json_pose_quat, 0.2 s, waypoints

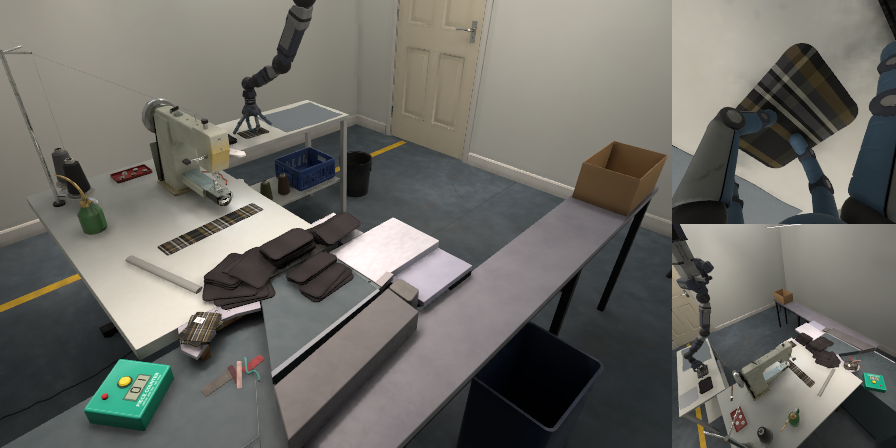R -80 -380 715, 0 0 -100, -46 -89 0, 29, tips 0 -23 146, 114 0 129, 0 22 146, -112 0 132. Base. Camera 1943 937 1621, -78 -32 -54, -38 93 -1
{"arm": {"position": [-0.080, -0.380, 0.715], "rotation": [0.001, 0.972, -0.234, 0.000], "gripper": 0.029, "thumb": [0.000, -0.023, 0.146], "index": [0.114, 0.000, 0.129], "middle": [0.000, 0.022, 0.146], "ring": [-0.112, 0.000, 0.132]}, "base": [0.000, 0.000, 0.000]}

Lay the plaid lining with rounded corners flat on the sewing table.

{"arm": {"position": [-0.080, -0.377, 0.712], "gripper": 0.030, "thumb": [0.000, -0.023, 0.147], "middle": [0.000, 0.023, 0.147], "ring": [-0.115, 0.000, 0.129]}}
